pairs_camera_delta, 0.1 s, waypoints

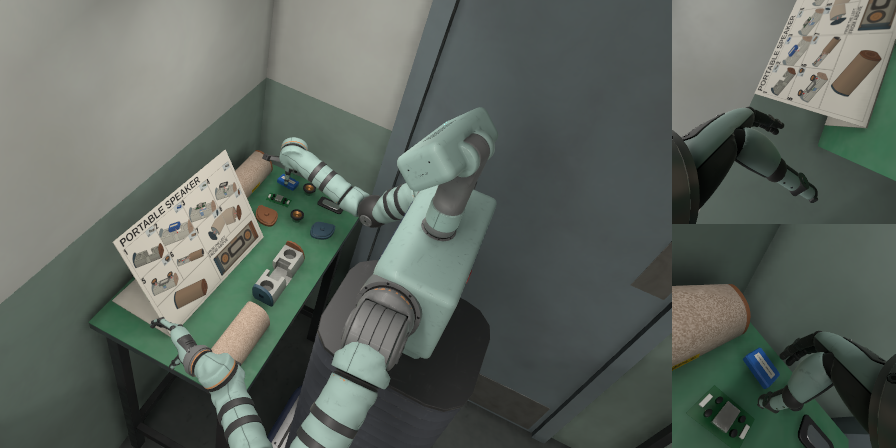R -148 -157 1777, -23 66 72, 27 -67 70, 56, tips 13 5 105, 18 73 106, 3 74 106. L -382 270 1228, -71 33 62, 36 93 -7, 81, tips 13 10 103, 18 -89 104, 3 -89 105. Base. Camera 1263, 18 -68 -72

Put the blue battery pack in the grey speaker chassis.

R: position x=-7 y=-20 z=+28 rotation rx=-3.5 ry=+11.1 rz=+7.2 grip=+1 thumb thumb_x=+0 thumb_y=+0 thumb_z=+0 index index_x=+0 index_y=+0 index_z=+0 middle middle_x=+0 middle_y=+0 middle_z=+0 | L: position x=+0 y=+0 z=+0 rotation rx=+0.6 ry=+0.1 rz=-0.2 | base forward=+1 left=+0 turn_left=+0.0
